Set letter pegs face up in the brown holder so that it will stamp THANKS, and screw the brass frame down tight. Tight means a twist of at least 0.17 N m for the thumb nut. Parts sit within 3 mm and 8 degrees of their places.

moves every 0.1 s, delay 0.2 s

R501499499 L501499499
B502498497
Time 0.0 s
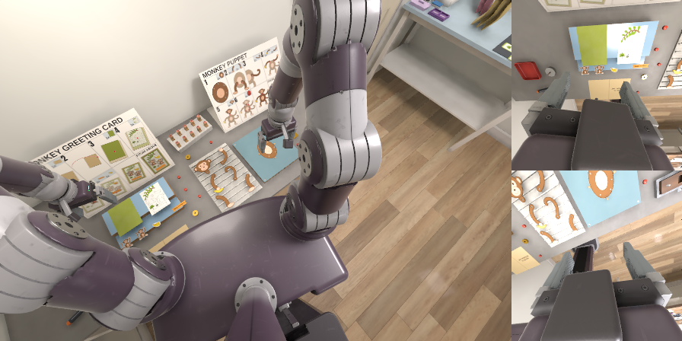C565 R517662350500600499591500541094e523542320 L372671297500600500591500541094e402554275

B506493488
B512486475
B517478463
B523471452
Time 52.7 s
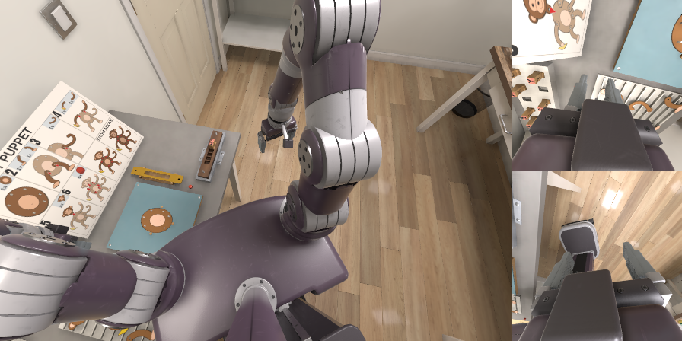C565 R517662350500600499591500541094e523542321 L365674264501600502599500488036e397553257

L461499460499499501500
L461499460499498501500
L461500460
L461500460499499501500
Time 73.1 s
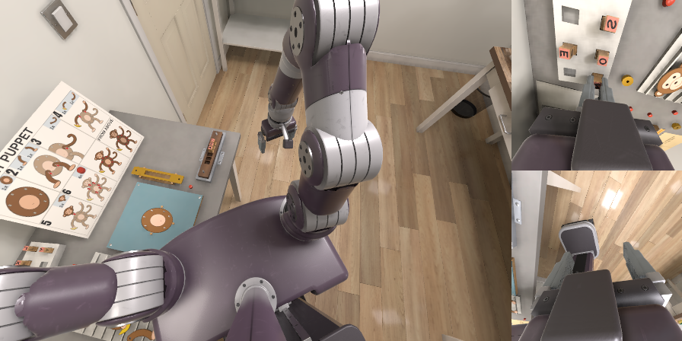C565 R517663350500600499591500541094e523543321 L332681220500600500600500493013e379572231

L509470508
L517483516500501500500
L524493524
L532497532501501500500
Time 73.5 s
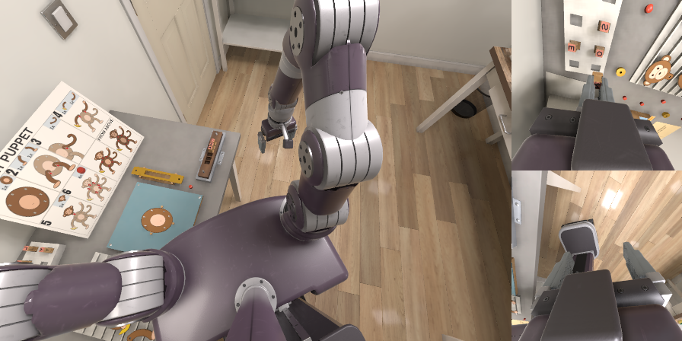C565 R517663350500600499591500541094e523543321 L333667222499600500600501493013e384563232

L538498537501501499500
L540499540501501499500
L540499540500501499500
L540499540500502499500
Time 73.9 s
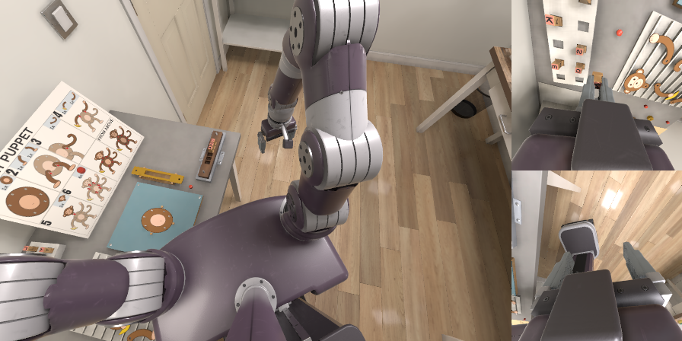C565 R517663350501600499591500541094e523543321 L343665233499600500600501492013e392555240

L540500540
L540500540501501500500
L540499540501501500500
L541499540
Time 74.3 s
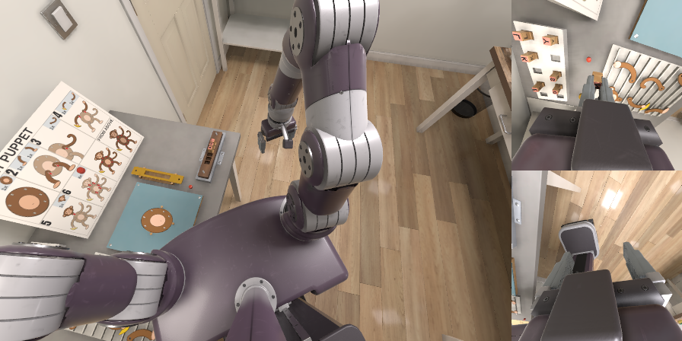C565 R517663350501600499591500541094e523543321 L362665252499600499599500490013e400549249

L540500540501501499500
L540500540502502499500
L540499540
L540499540501501499500
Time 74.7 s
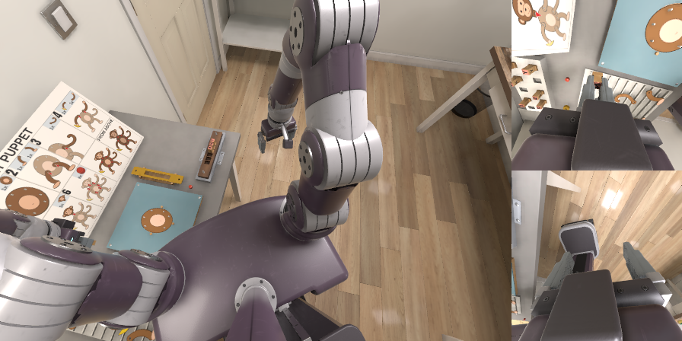C565 R517663350501600499591500541094e523543321 L378665270499600499599501489013e408546259

L540500540501501499500
L539500540501502499500
L539499540
L539499541
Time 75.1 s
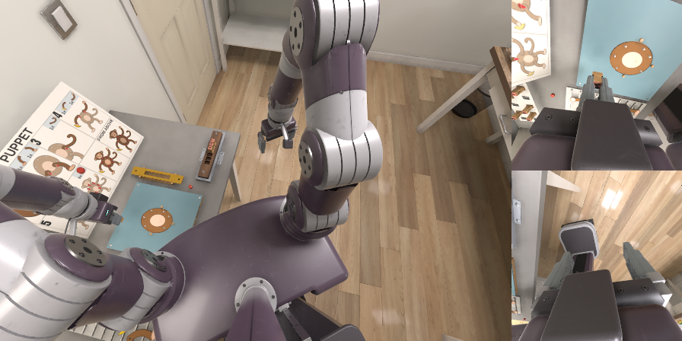C565 R517663350501600499591500541094e523543321 L394665287498600499599502487013e418544268

L540500540501501498500
L540500540
L540499540501501499500
L539499541502502499500
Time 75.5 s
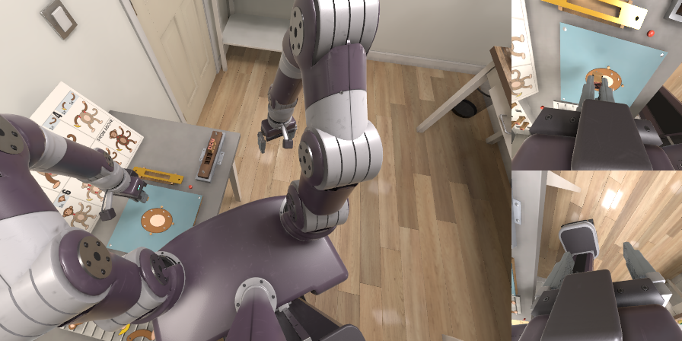C565 R517663350501600499591500541094e523543320 L411665305498600499599501485013e427545278

L539499540
L539499540501501499500
L540499540501501499500
L540500540501501499500
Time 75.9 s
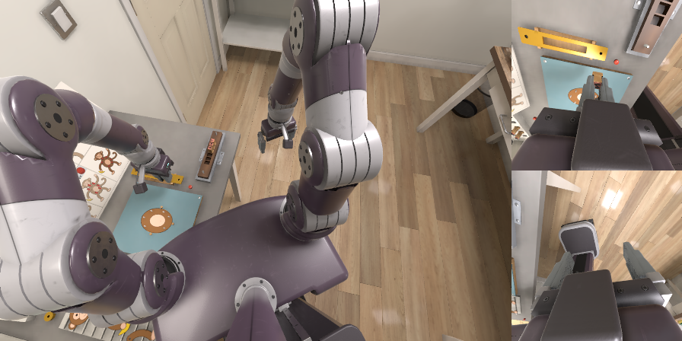C565 R517663350500600499591500541094e523543320 L427665322499600500599501483013e436548287

L539499540501501499500
L537500539501502499500
L533503535
L523510523
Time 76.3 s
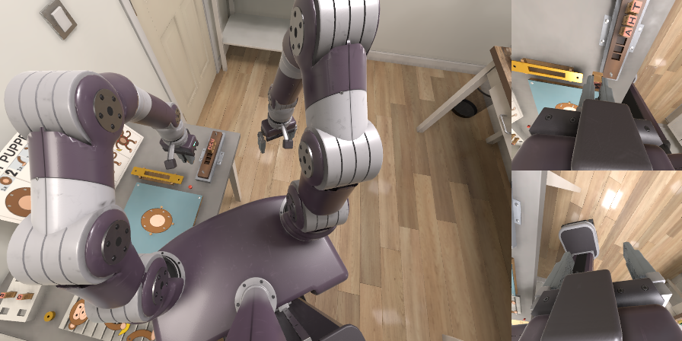C565 R517663350500600499591500541094e523543320 L443665339498600500598501481013e445553296

L512518512
L504523504
L500522500
L499513500
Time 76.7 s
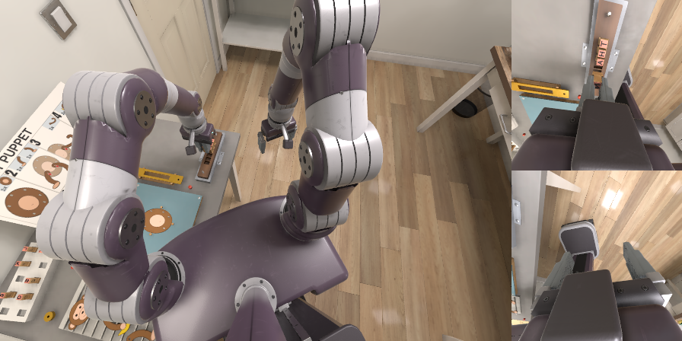C565 R516663350500600499591500541094e522542320 L453670350499600500598501480013e450560303

hold
L500500499
hold
hold
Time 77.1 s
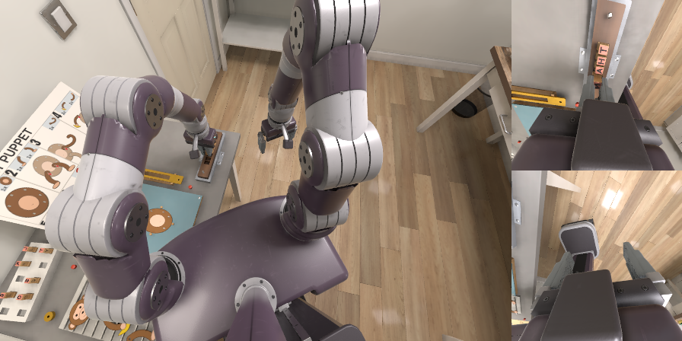C565 R517663350500600499591500541094e523542320 L454676350499600501598501480013e450564306

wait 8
L499499498
hold
L499499498
hold
hold
hold
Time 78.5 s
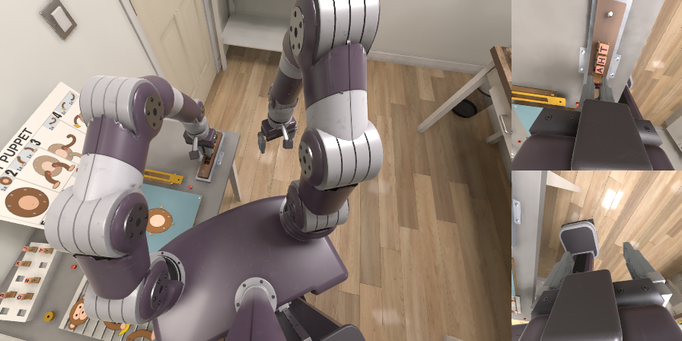C565 R517663350500600499591500541094e523543320 L453676350499600501598501480013e450564306

L500501499
L501502500
L501504500499500499500
L500504499
L499504499
L499504499
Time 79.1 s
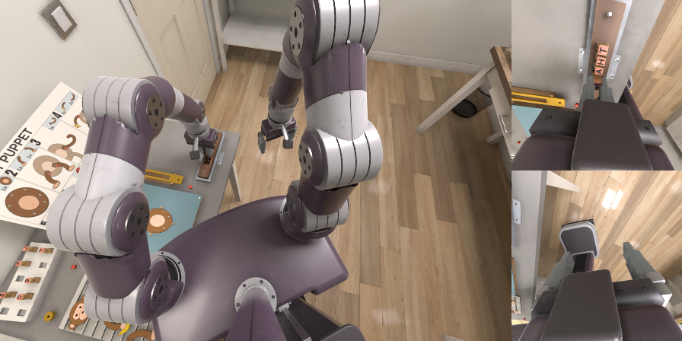C565 R517663350500600499591500541094e523542320 L454677350500600500598500480013e450565307

L500505499
L500505499
L500505499
L499504499
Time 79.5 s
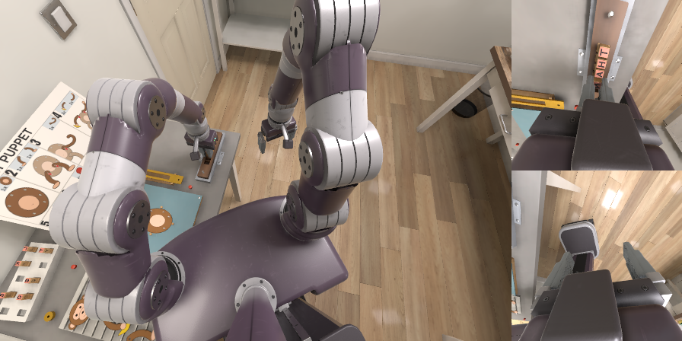C565 R517663350500600499591500541094e523542320 L454679350500600499598500480013e450567308

hold
L500500498
hold
hold
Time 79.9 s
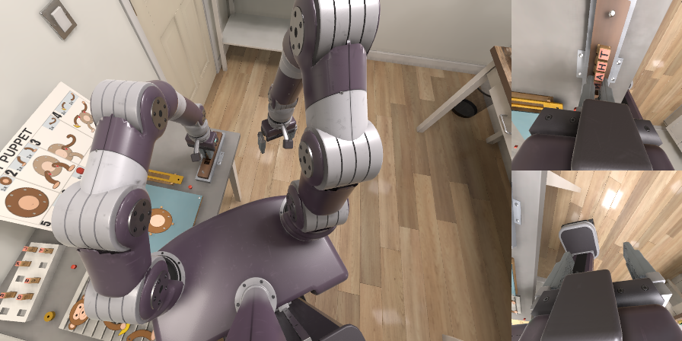C565 R517663350500600499591500541094e523542320 L454681350500600499598500480013e450568308

L500500499500500500523
hold
hold
L499499499
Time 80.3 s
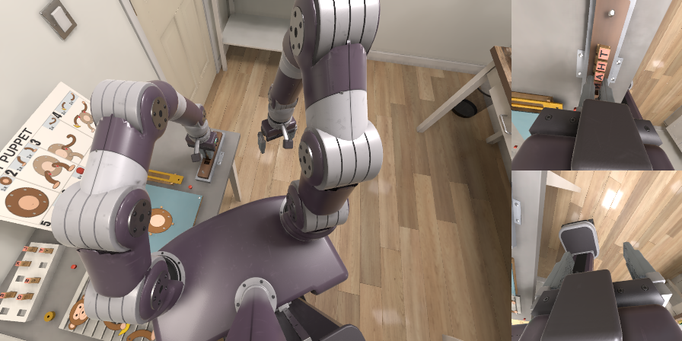C565 R517663350500600499591500541094e523543320 L454682350500600500598500480015e450568308

L499496499
L499485498
L497474496
L491477491500503500500
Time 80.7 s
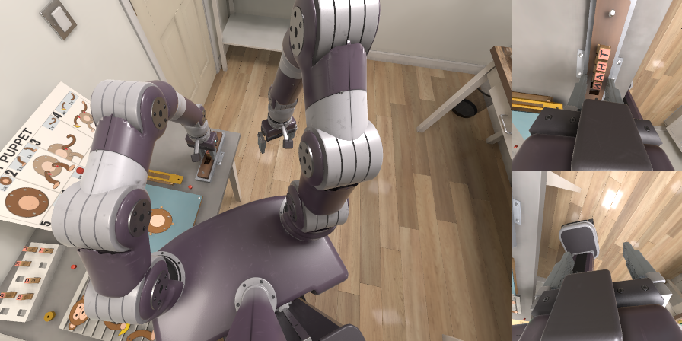C565 R517663350500600499591500541094e523543320 L454681350500600500598500480036e450568308

L484486484500506500500
L473494475500509500500
L464498467500511500500
L460499462500513500500
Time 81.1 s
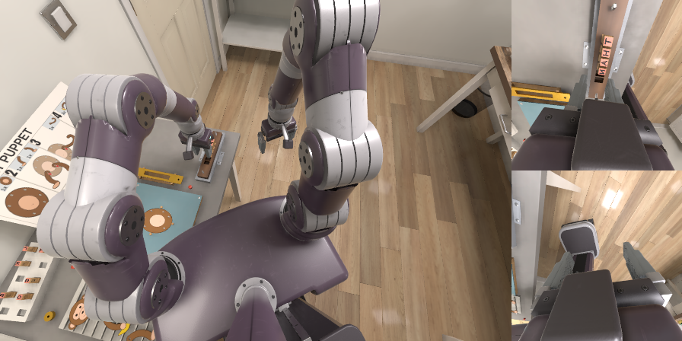C565 R517663350500600499591500541094e523543320 L451673348500600500597500477036e448561303

L459499461500514501500
L459499461499514501500
L459500461499514501500
L459500462500514501500
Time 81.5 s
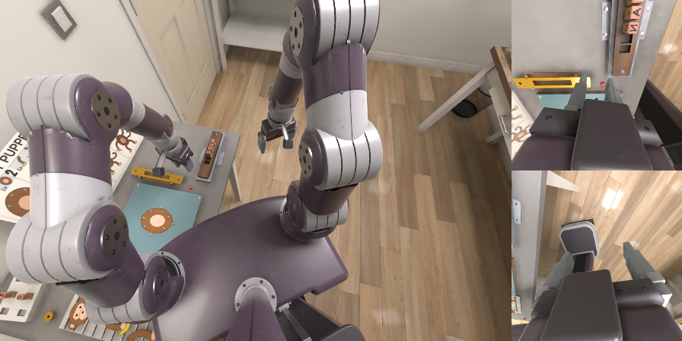C565 R517663350500600499591500541094e523543320 L434672332500600501591500459036e439555296

L459500461500514501500
L459499461499513501500
L459499461499513501500
L459500462499514501500
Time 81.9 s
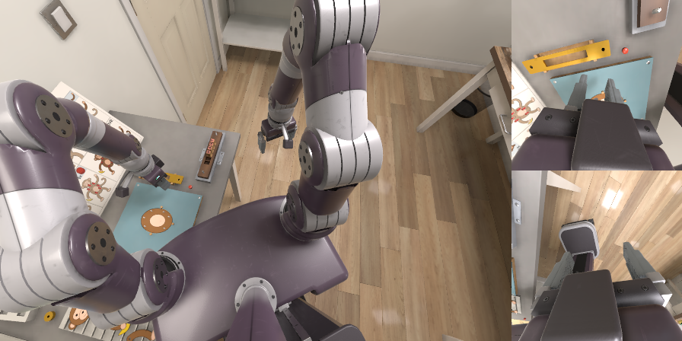C565 R517663350500600499591500541094e523543320 L417672316500600501580500441036e428552288

L459500462499514501500
L458499462499514501500
L459499461499514501500
L459500461500514501500
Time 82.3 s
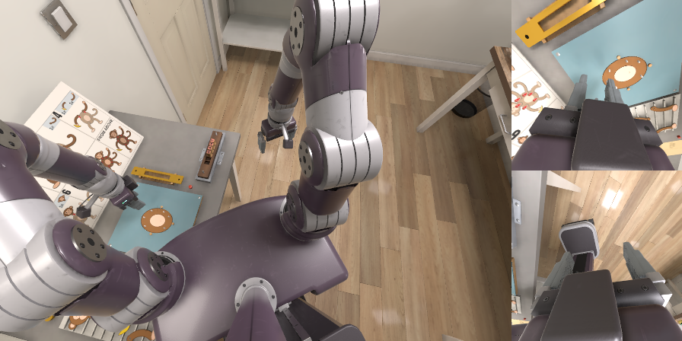C565 R517663350500600499591500541094e523543321 L402672302501600501569500427036e416550279

L459500461500513502500
L458499461499513502500
L459499461499514501500
L461499461499513501500
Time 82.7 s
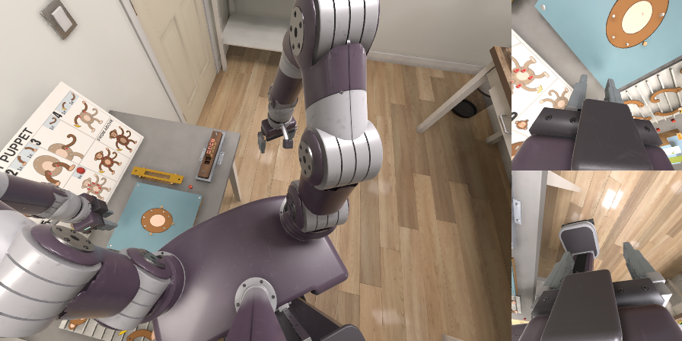C565 R517663350500600499591500541094e523543321 L382673284501600502551501414036e406551268

L464499462499511501500
L469499467
L472500473499499501500
L467501480499482501500
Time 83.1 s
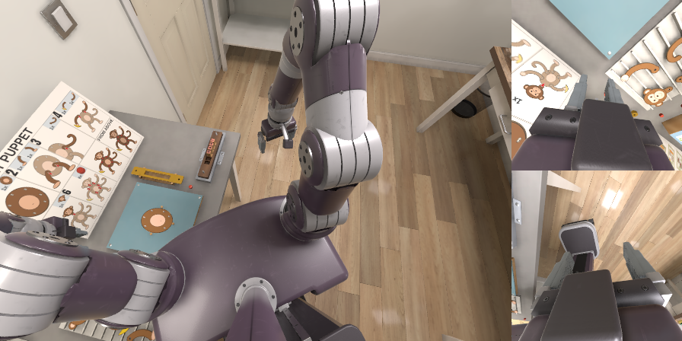C565 R517663350500600499591500541094e523543321 L366672267501600501534501406036e398553258

L459501485499464501500
L451501488499455501500
L446501489499454501500
L445502490499454501500
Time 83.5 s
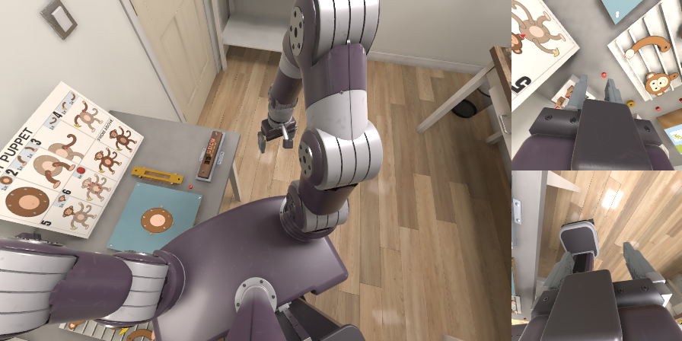C565 R517663350500600499591500541094e523543321 L352673258501600501556500417036e390558252

L448502491500456501500
L458501492500464501500
L470500494500474501500
L484500497499486501500
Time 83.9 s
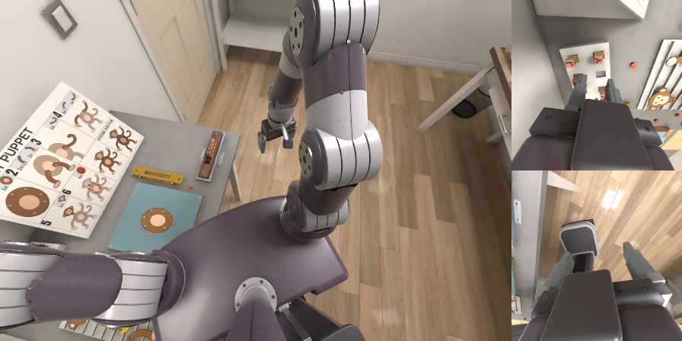C565 R517663350500600499591500541094e523543321 L329674254500600501595500469036e380568250

hold
hold
hold
hold
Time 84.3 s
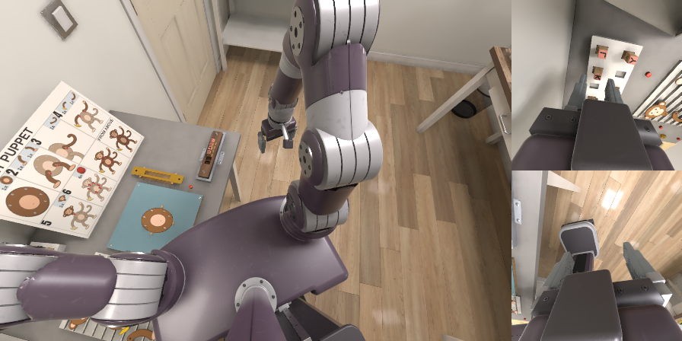C565 R517663350500600499591500541094e524543321 L321675252500600500600500493036e376574249

hold
L502498500
hold
hold
hold
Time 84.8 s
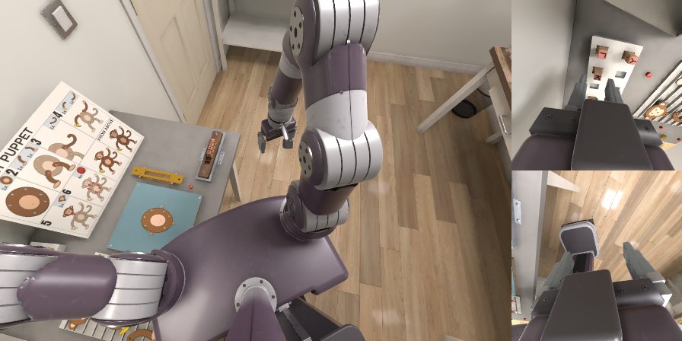C565 R517663350501600499591500541094e523543321 L321675252500600500600500493036e376574249

L501499500
hold
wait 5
L502506500
L502513500
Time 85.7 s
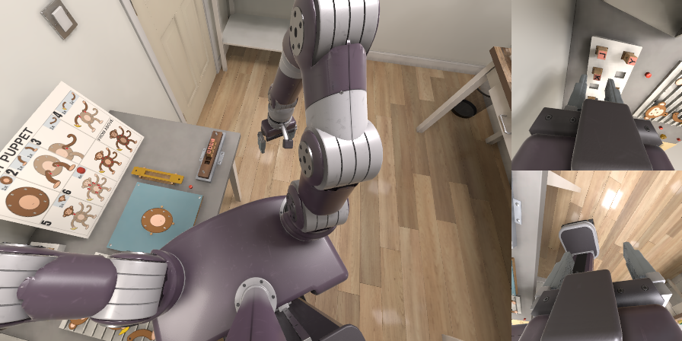C565 R517663350501600499591500541094e523543321 L321675252500600500600500493036e376574249

L502514500
L501512500501500501500
hold
L501501499
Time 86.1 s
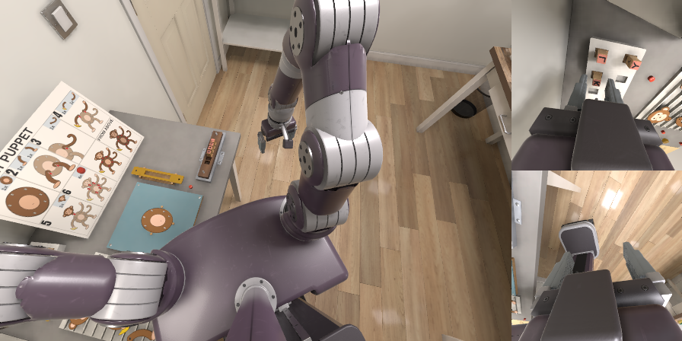C565 R517663350501600499591500541094e523543321 L322680253500600500600500493036e375577249

hold
L501499499500500500464
L501498500
hold
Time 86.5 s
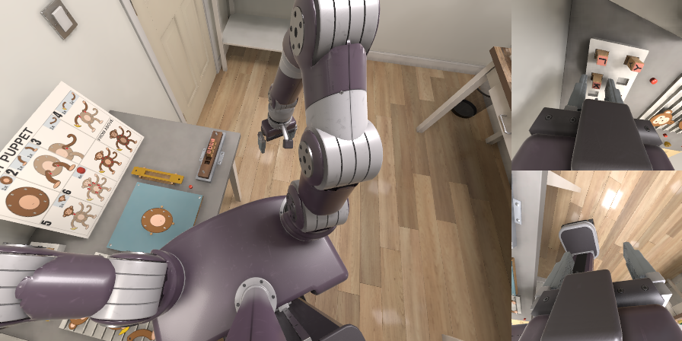C565 R517663350500600499591500541094e523543321 L321681252499600501600501493033e374578249

hold
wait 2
L501482499
L502466499
L505463499
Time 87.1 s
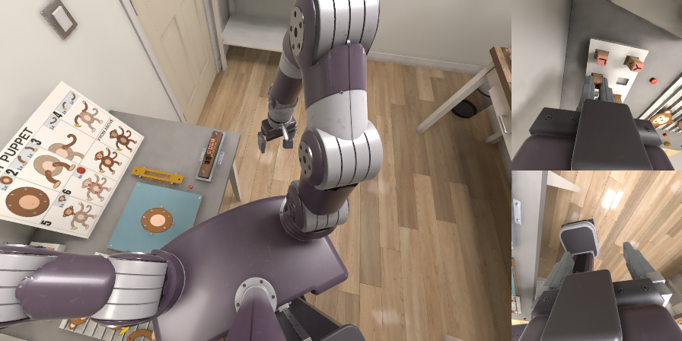C565 R517663350500600499591500541094e523543321 L321681253500600501600500493013e374578249

L509469499
L518481499500501499500
L529491499
L541496501499501500500
